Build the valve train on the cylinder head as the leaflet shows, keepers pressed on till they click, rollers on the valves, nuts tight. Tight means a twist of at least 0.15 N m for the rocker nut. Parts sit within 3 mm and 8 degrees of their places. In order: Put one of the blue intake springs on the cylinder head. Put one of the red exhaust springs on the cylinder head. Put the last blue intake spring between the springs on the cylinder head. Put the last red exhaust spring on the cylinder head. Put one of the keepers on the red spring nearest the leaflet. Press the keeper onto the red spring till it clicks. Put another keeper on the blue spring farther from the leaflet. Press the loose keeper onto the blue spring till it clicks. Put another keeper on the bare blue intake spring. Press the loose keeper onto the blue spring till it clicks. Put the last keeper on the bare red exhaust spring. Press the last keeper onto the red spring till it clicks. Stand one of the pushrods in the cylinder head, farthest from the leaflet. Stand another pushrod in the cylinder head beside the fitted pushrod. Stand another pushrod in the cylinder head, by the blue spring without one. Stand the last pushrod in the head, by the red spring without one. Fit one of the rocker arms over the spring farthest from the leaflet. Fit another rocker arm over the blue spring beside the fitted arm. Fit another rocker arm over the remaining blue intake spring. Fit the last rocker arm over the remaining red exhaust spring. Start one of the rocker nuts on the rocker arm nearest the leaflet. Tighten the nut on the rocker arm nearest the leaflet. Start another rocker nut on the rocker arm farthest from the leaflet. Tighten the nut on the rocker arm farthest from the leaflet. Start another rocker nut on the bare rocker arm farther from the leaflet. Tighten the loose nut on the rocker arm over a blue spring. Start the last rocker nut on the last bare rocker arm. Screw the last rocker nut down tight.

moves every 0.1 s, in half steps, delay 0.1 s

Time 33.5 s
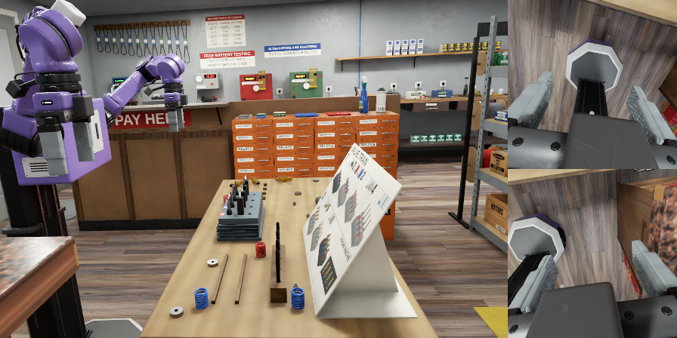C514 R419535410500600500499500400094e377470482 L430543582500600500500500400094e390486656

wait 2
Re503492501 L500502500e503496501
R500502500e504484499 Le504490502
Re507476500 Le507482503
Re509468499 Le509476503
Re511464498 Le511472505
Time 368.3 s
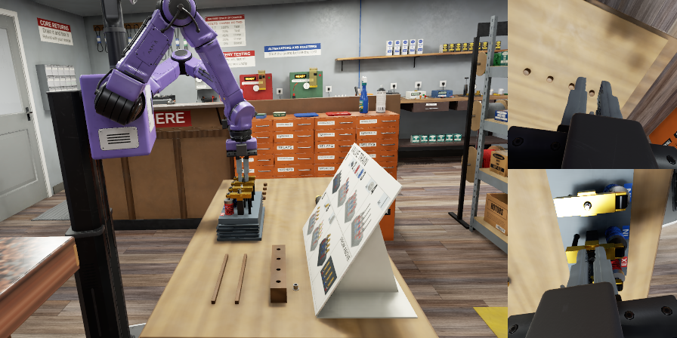C514 R490580533500600500400500496009e453454508 L479571620500600500487500599017e423480672

R500506500
R500512500
R500518500
R500522500500502500500
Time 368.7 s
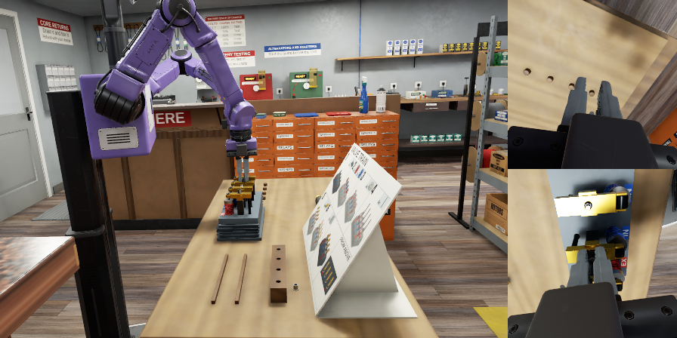C514 R490580533500600500400501496010e453454508 L478571620500600500487500599017e423480672

R500522500498512501500
R499520498498526501500
R499520498501536502500
R499520498501542502500
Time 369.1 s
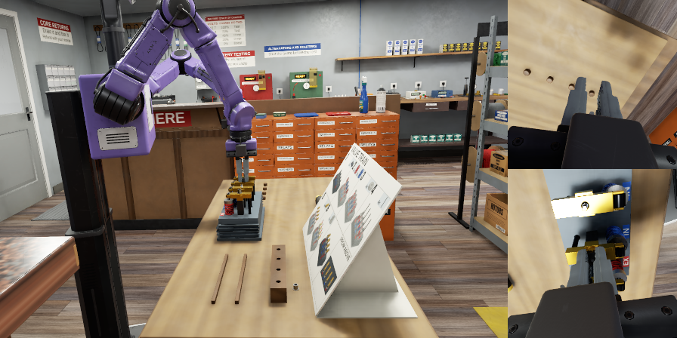C514 R490580533500600500400500506010e453454510 L478571620500600500487500599017e423480672

R499520498501544502500e504508517
R499520498500544500500e504508519
R499520498500532500500
hold
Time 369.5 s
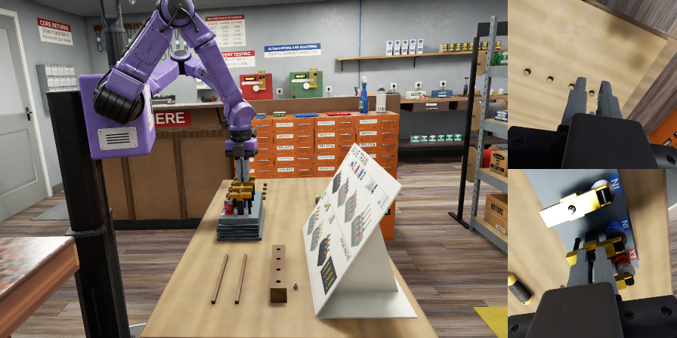C514 R490580533501600500404501528010e452454512 L478571620500600500487500599017e423480672

hold
hold
R499508498
R499500498
R499496498
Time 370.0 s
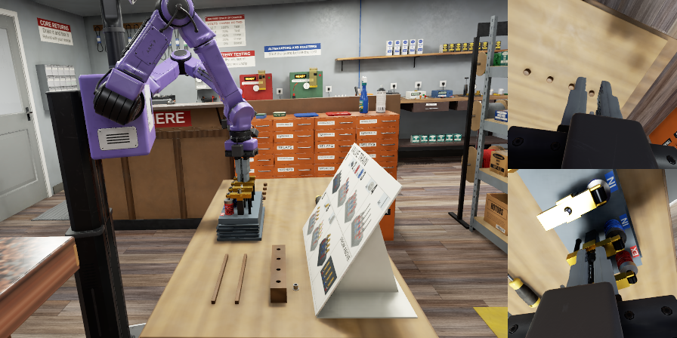C514 R490581533501600500405501530010e451454512 L478571620500600500487500599017e423480672

hold
hold
hold
hold
R499496498500502500510
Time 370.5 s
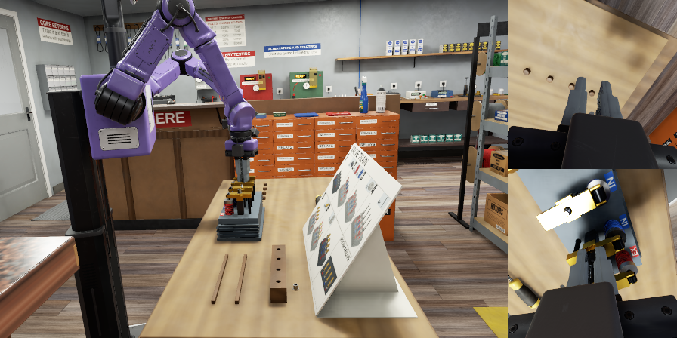C514 R490580533500600500405500531010e451453512 L479571620500600500487500599017e423480672

R499496498500502500507
hold
hold
hold
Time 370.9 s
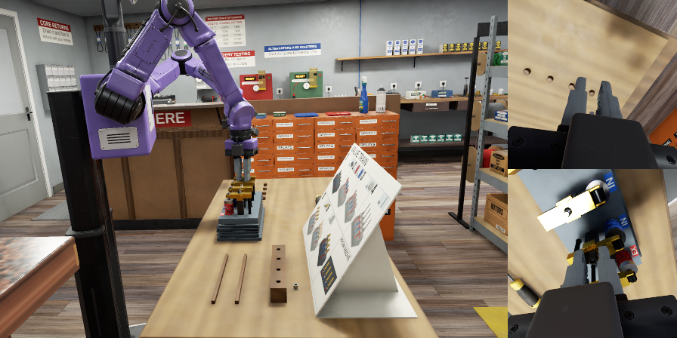C514 R489580533500600500405500531017e451453512 L479571620500600500487500599017e423480672

hold
hold
hold
R500498500
R500484500
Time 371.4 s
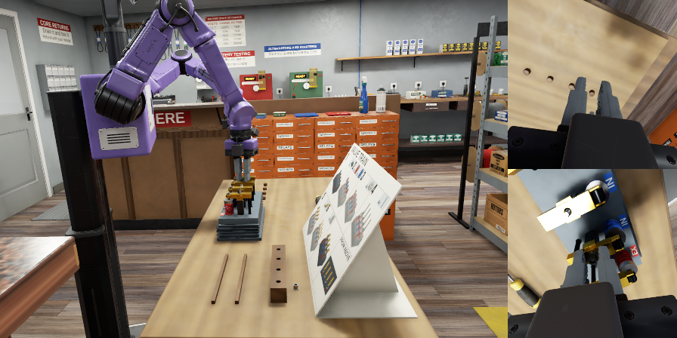C514 R489580533500600500405500531017e451453512 L479571620500600500487500599017e423480672

R502468496500496500500
R509450470500484500500
R516444438500470500500
R527456404500454500500
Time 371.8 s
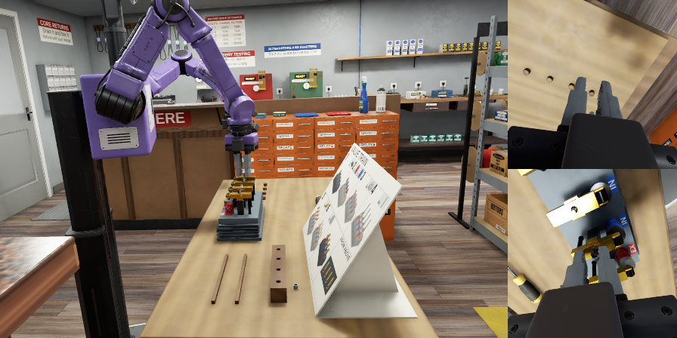C514 R490574531500600500404500527017e449451510 L479572621500600500487500599017e423480672

R534480383500444500509e505498390
R539502372498436501500e517514387
R539516369498434501500e522524386
R539526369498434501500e521534392
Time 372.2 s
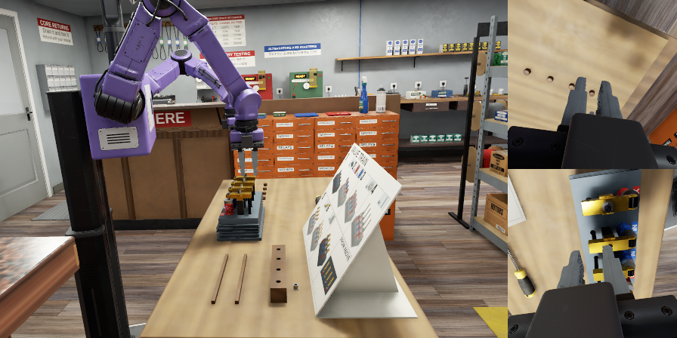C514 R496571512500600501400500495026e448449493 L479571620500600500487500599017e423480672

R538530370497436499500e517540394
R538536370499436498500
R536538372499436498500
R536542372500436500500
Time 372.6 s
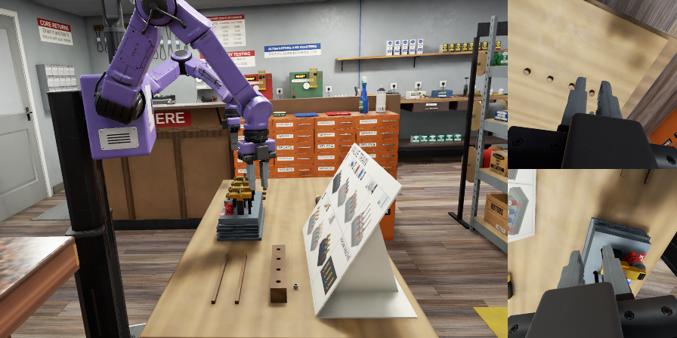C514 R503576488500600501411500455026e451458469 L479571620500600500487500599017e423480672

R536544372497436499500
R537546373497438499500e499574406
R537548373497438499500
R537550373499438498500
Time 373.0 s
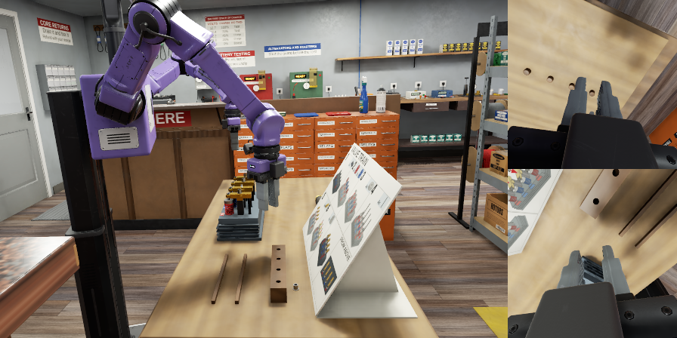C514 R509584467500600501432500426026e451470454 L479571620500600500487500599017e423480672

R537552373499438498500
R537556376499438498500e495592436
R536558379497440499500e499598445
R535562382497442499500
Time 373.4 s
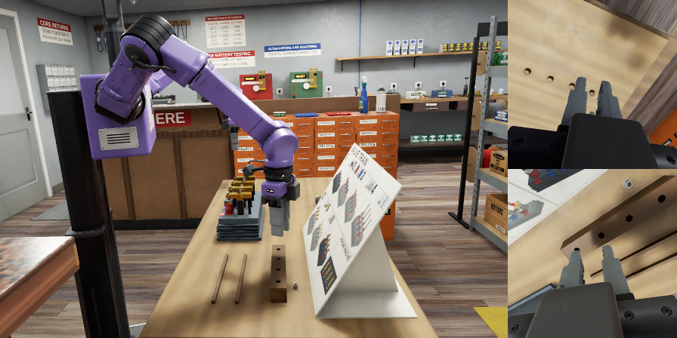C514 R515593447500600501463501407026e450485442 L479571620500600500487500599017e423480672

R533562388499448498500
R524556411499458498500
R517546440499472498500
R509528470
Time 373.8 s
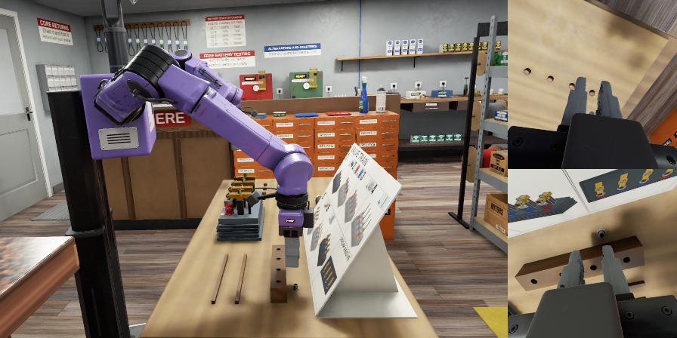C514 R519602431499600501488501401026e452498439 L479571620500600500487500599017e423480672

R505514487
R502504496499498498500
hold
hold
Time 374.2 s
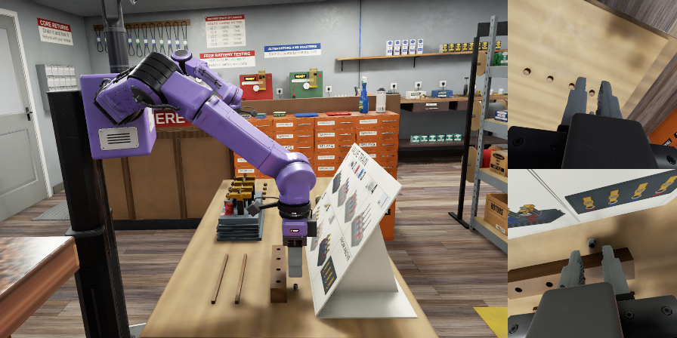C514 R520604430500600500490500400026e453499439 L479571620500600500487500599017e423480672

hold
R500506500500502500500
R498514501
R498524501
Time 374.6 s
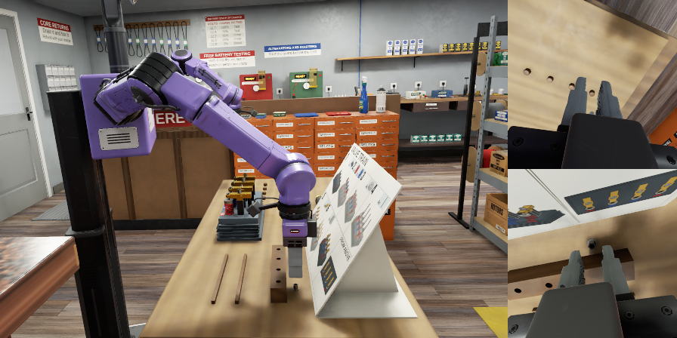C514 R520605430500600500490500401026e453500439 L479571620500600500487500599017e423480672

R500530500
R500534500
R500534500
R500530500
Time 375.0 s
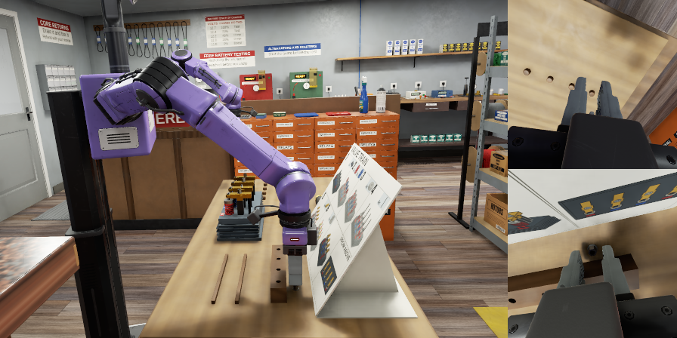C514 R520610430500600500490500401026e456502441 L479571620500600500487500599017e423480672

R500526500
hold
hold
R500502500
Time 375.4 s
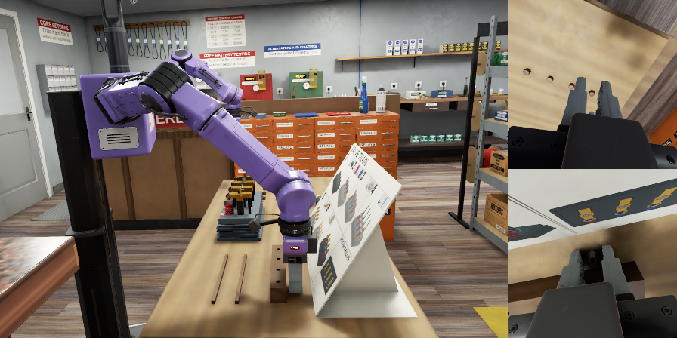C514 R520614430500600500490500401026e457504441 L479571620500600500487500599017e423480672

R500500500500500500474
hold
hold
hold
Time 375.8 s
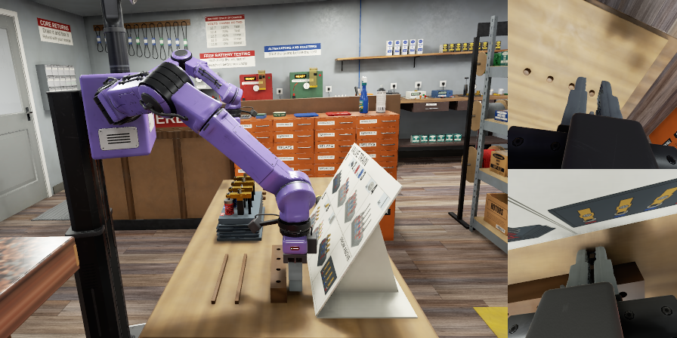C514 R520614430500600500490500401011e457504441 L479571620500600500487500599017e423480672

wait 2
R500482500
R499460503
R500434510500492500500e468468481
R500416524500478500500
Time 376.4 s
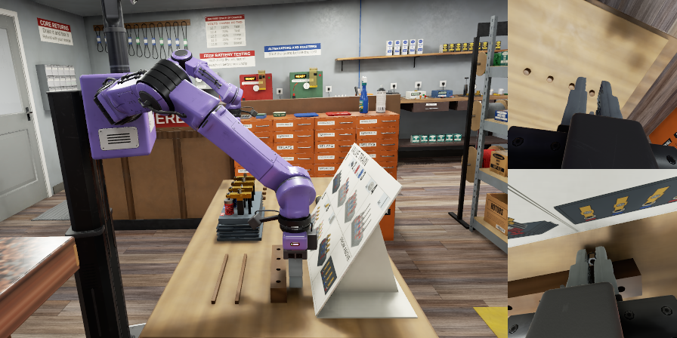C514 R520609430500600500490500400011e455501440 L479572620500600500487500599017e423480672

R499416556500444500500
R500422589500412500500
R497436613498388501500e479470495
R494442623500378500500e485480496
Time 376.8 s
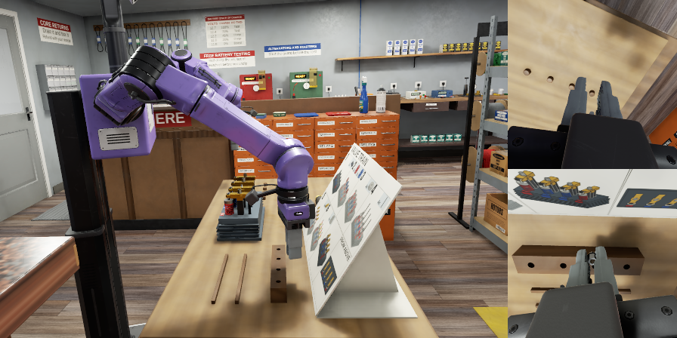C514 R520595442501600500531500405011e449495438 L479571620500600500487500599017e423480672

R488448622501374502500e491490497
R483452618501374502500e494492499
R478456617501374502500e499490503
R473458617500376500500e499490503
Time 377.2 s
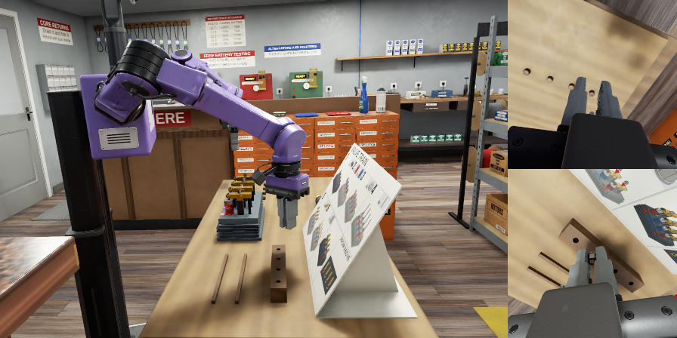C514 R518587462500600500586500450011e448493437 L479571620500600500487500599017e423480672

R469460615500376500500e503490505
R464460614500376500500e505490507
R459462610501374502500e508490509
R453464609501374502500e510490510
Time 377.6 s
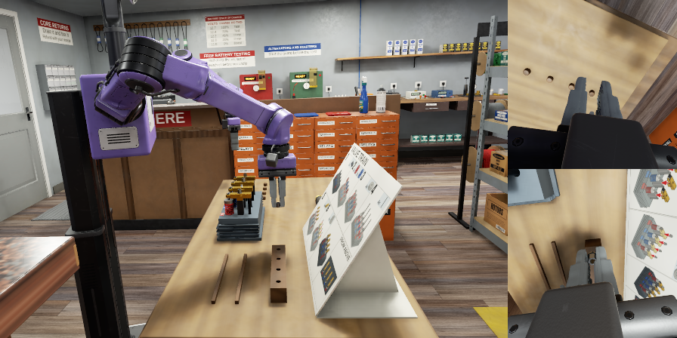C514 R512581481500600499598500520011e449491439 L479572620500600500487500599017e423480672

R448466608501374502500e513490513
R444468606501376502500
R438470605501376502500
R433474601501376502500
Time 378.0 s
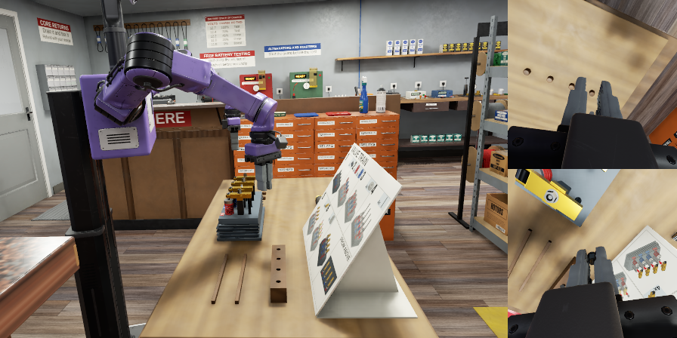C514 R503575499500600499560501580011e451488441 L479571620500600500487500599017e423480672

R429480599503376501500
R429486592503382501500e525494522
R440498575503404501500e525500522
R454506553503432501500e521500520
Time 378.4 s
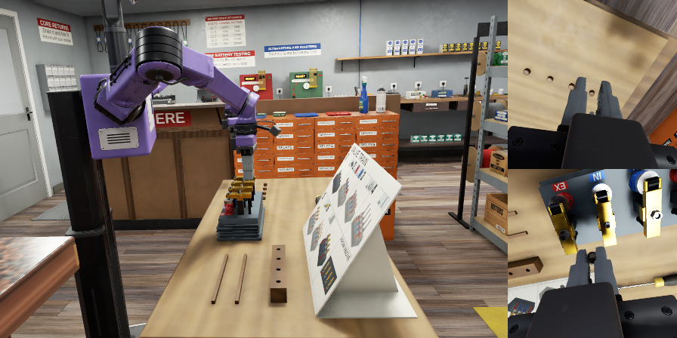C514 R492572514500600499497501600011e456486446 L479571620500600500487500599017e423480672

R474510530501462502500e515504512
Re508504504
R498502504500494500500
hold
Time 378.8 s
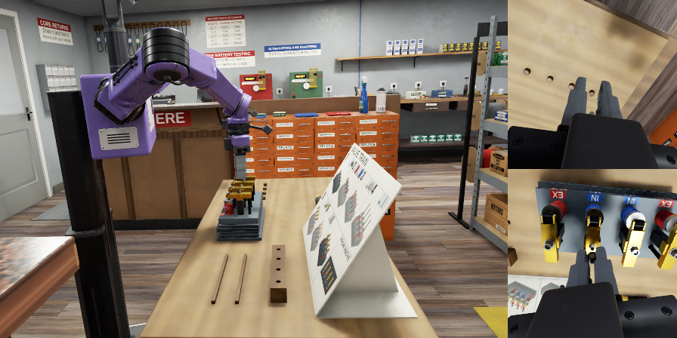C514 R489574518500600500480500598011e457487447 L479571620500600500487500599017e423480672

hold
hold
R500506500
R500512500
R499516498
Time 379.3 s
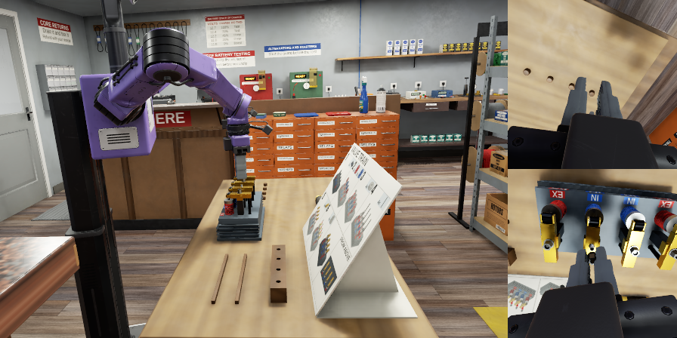C514 R489574518500600500479500598011e458487447 L479571620500600500487500599017e423480672

R500516500
R500516500
R500518500
R500518500
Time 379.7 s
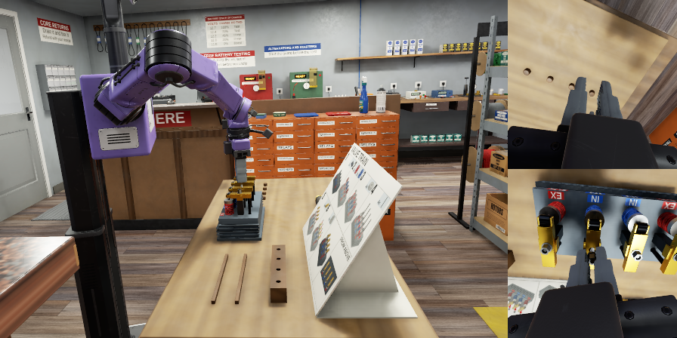C514 R489577518500600500480500598011e458487448 L479571620500600500487500599017e423480672

R500516500
hold
hold
R500500500
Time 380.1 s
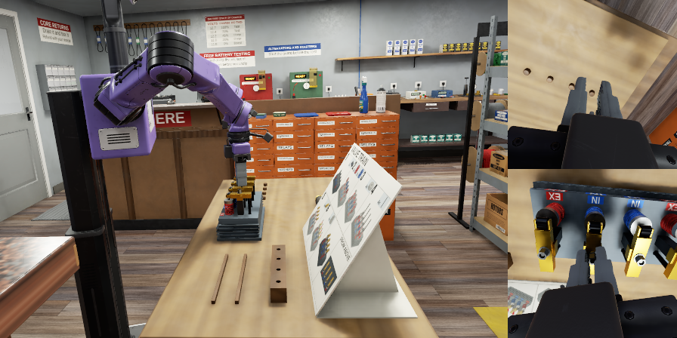C514 R489579518500600500480500598011e459488448 L479571620500600500487500599017e423480672

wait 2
R500500500500544500500
R500500500502590499500
R500500500500626500500e500472514
R500500500500636500500
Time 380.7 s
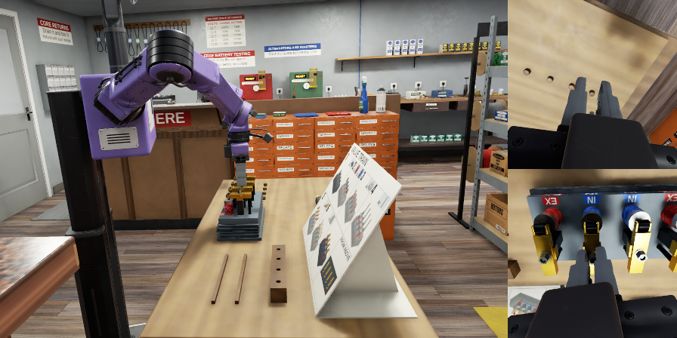C514 R489579518500600500509500600011e459486449 L479571620500600500487500599017e423480672

R500500500500638500500
R500500500500638500500e500462524
R500500500500638500500
R500500500500640500500e499462530
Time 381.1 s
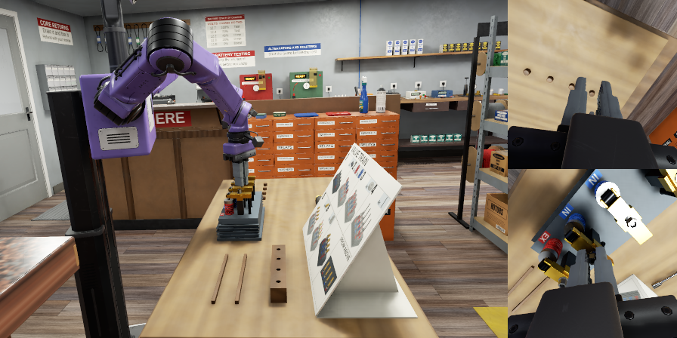C514 R489579518500600500577500564011e459479453 L479571620500600500487500599017e423480672

R500500500500640500500
R500500500500640500500e497456538
R500500500500638500500
R500500500500638500500e497452548
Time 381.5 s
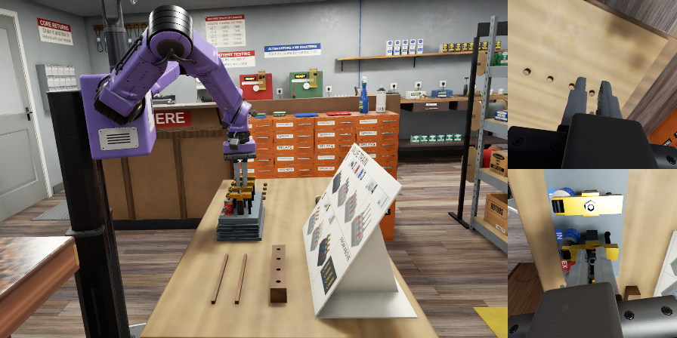C514 R489579518500600500599500489011e459472459 L479571620500600500487500599017e423480672

R500500500500638500500
R500500500500640500500e493452558
R500500500500640500500
R500500500500640500500
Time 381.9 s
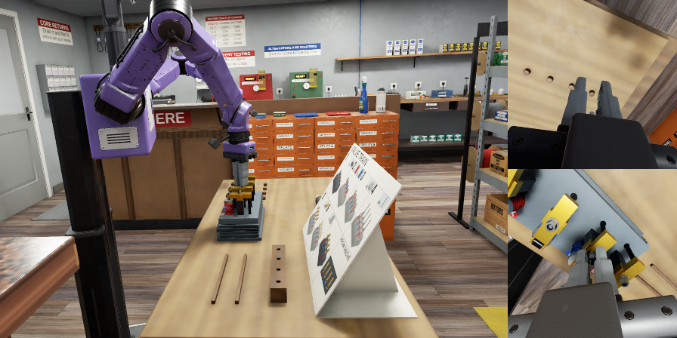C514 R489579518500600500561500421011e458464469 L479572620500600500487500599017e423480672

R500500500500640500500e490458570
R500500500500638500500
R500500500500638500500
R500500500500638500500
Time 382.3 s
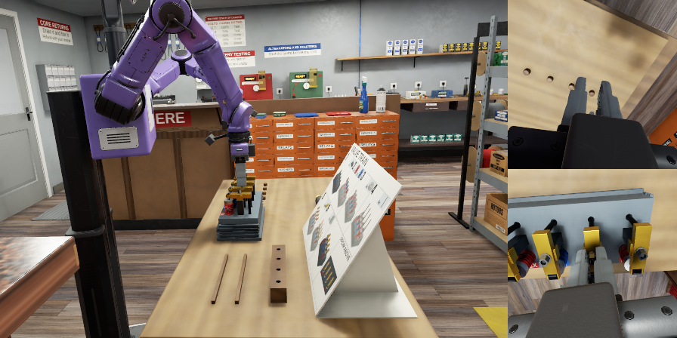C514 R489579518500600500486500401011e456457481 L479571620500600500487500599017e423480672

R500500500500640500500e485474573
R500500500500638500500
R500500500500638500500
R500500500500638500500
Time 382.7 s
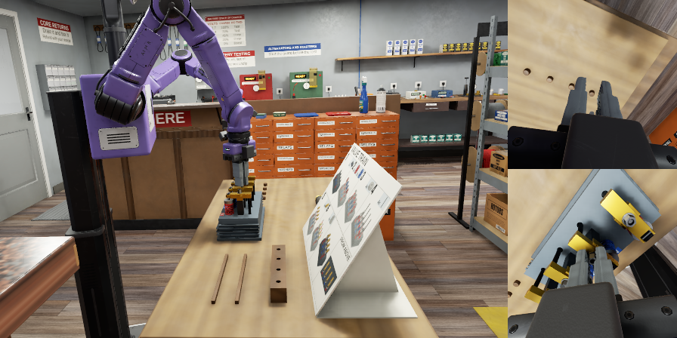C514 R489579518500600500419500442011e453453493 L479572620500600500487500599017e423480672

R500500500497638499500e485490566
R500500500497638499500
R500500500497638499500
R500500500499638498500
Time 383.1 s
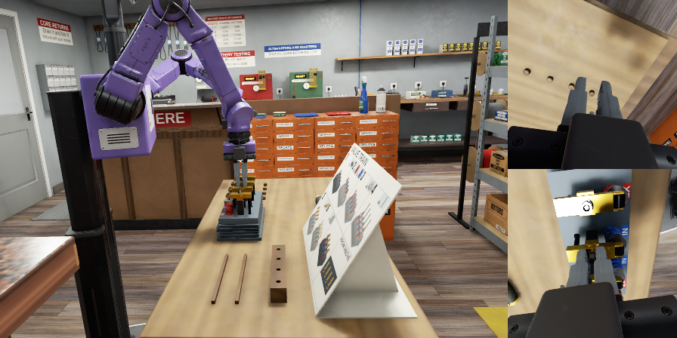C514 R489579518500600500402500518011e450451503 L479572620500600500487500599017e423480672

R500500500499638498500
R500500500499632498500e480504574
R500500500499594498500
R500500500499550498500
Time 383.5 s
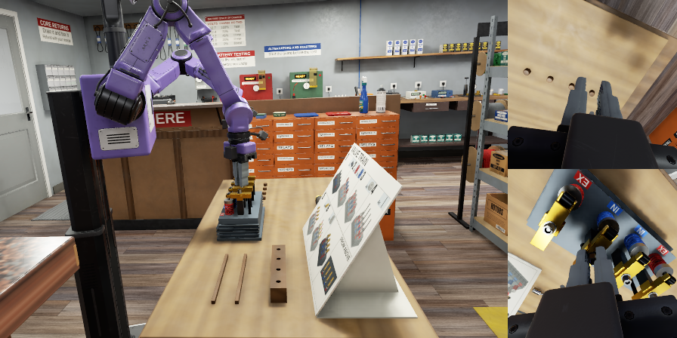C514 R489579518500600500443500582011e447451514 L479571620500600500487500599017e423480672

hold
R500500500500504500500
hold
hold
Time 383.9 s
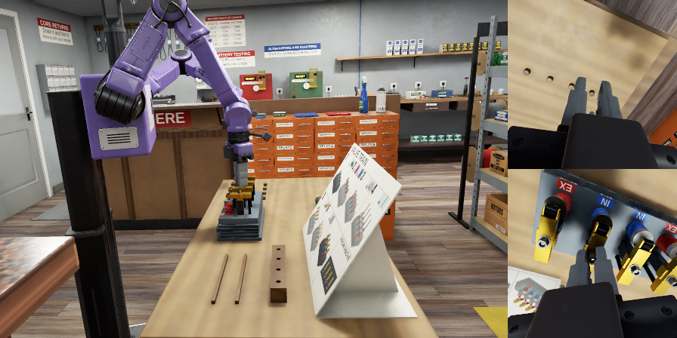C514 R489579518500600500455500589011e447451515 L479571620500600500487500599017e423480672

R500500500500500500510
R500500500500500500507
hold
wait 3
R500500500500476500500
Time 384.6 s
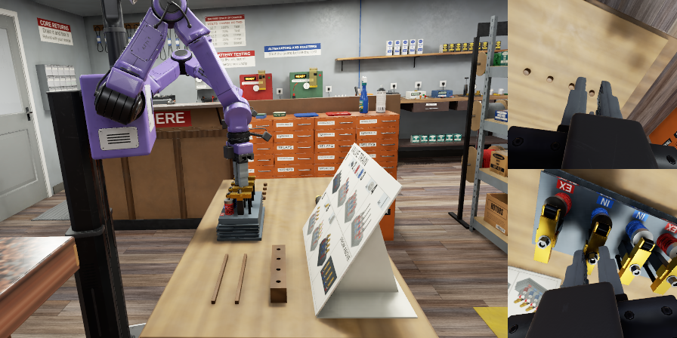C514 R489579518500600500455500589018e447451515 L479571620500600500487500599017e423480672

R500500500500434500500
R500500500501394502500
R499500498501370502500
R499500498500364500500
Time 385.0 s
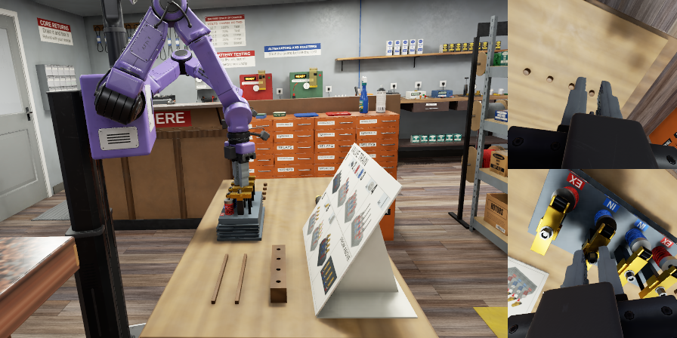C514 R489579518500600500425500566018e449451510 L479571620500600500487500599017e423480672

R500500500500362500500
R498498501500362500500
R500498500500362500500
R500498500500362500500e515508434
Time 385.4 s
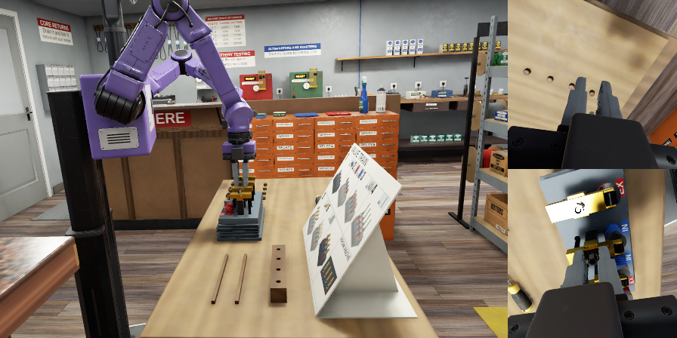C514 R488579518500600500400500492018e451451501 L479571620500600500487500599017e423480672

R500500500500362500500
R500500500500362500500
R500500500500362500500
R500500500500362500500e517524426
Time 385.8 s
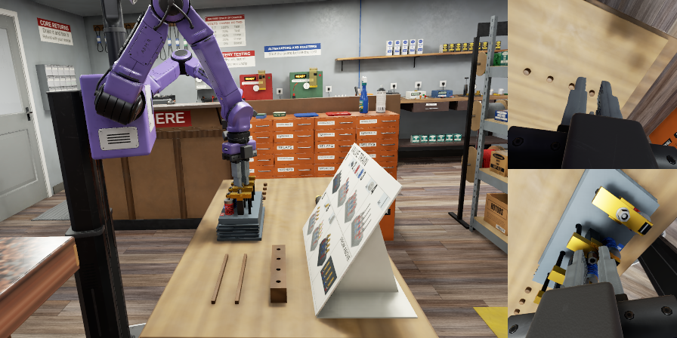C514 R488579518500600500437500423018e453453490 L479571620500600500487500599017e423480672

R500500500500362500500
R500500500500362500500
R502500499500362500500e515540422
R500500500500362500500
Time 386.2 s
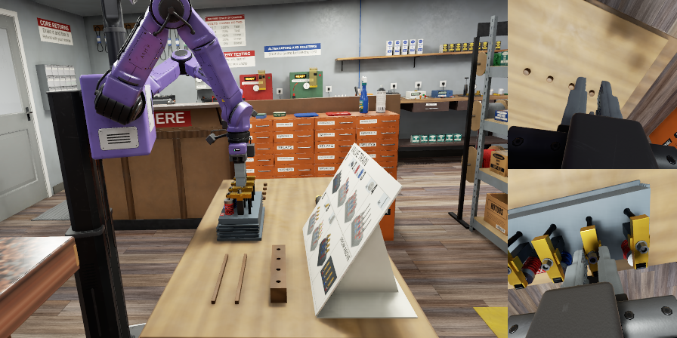C514 R488579518500600500511500401018e456458478 L479571620500600500487500599017e423480672

R500500500500362500500
R500500500500362500500e512550432
R500500500500362500500
R500500500500362500500e510554440
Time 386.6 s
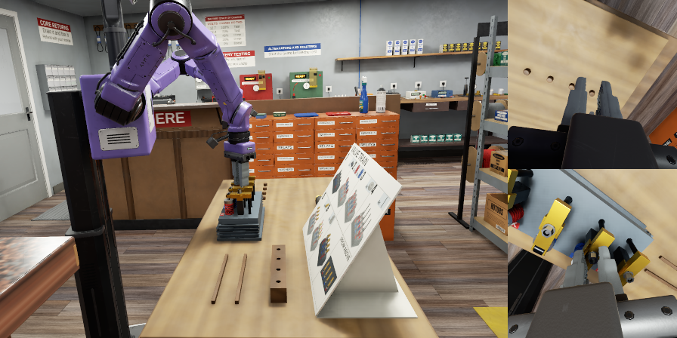C514 R488579518500600500579500439018e458466466 L479571620500600500487500599017e423480672

R500500500500362500500
R500500500500362500500e506550452
R500500500500362500500
R500500500500362500500e503548459
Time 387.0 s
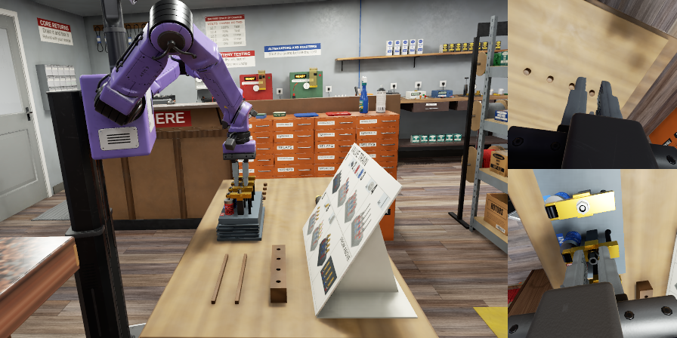C514 R488579518499600500599501514018e459475457 L479571620500600500487500599017e423480672

R500500500500362500500
R500500500502362499500
R500500500502362499500e500542471
R500500500502362499500
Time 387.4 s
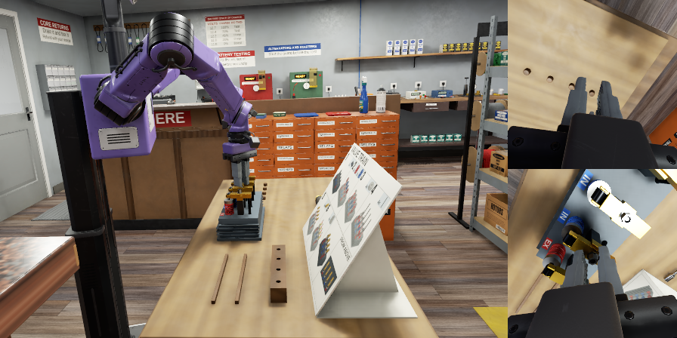C514 R489579518500600500559500581018e459482452 L479571620500600500487500599017e423480672

R500500500500362500500
R500500500500362500500e500532483
R500500500500362500500
R500500500500360500500
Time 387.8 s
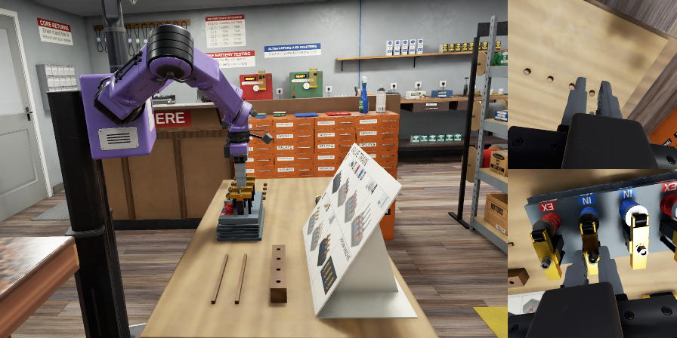C514 R489579518500600500483500599018e459487449 L479572620500600500487500599017e423480672

R500500500502360499500e498534482
R499500498500384500500
R499500498500428500500
hold
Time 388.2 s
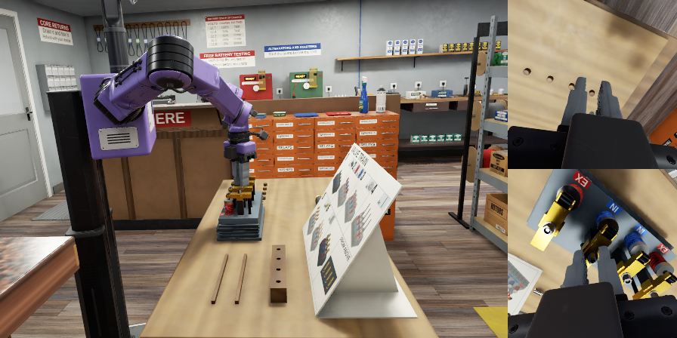C514 R489579518500600500421500561018e459491447 L479571620500600500487500599017e423480672

hold
R499500503500500500483
hold
R500500500
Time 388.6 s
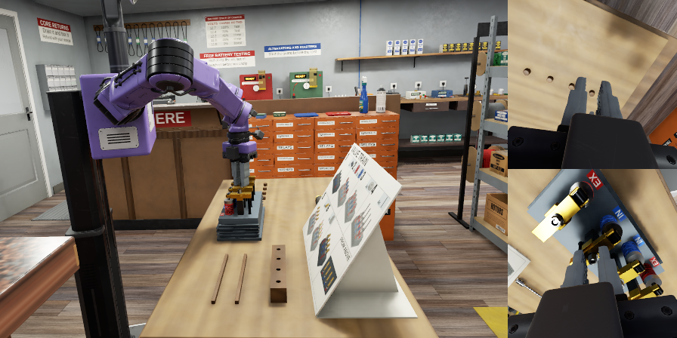C514 R489579518500600500416500555010e459492447 L479572620500600500487500599017e423480672

hold
hold
hold
hold
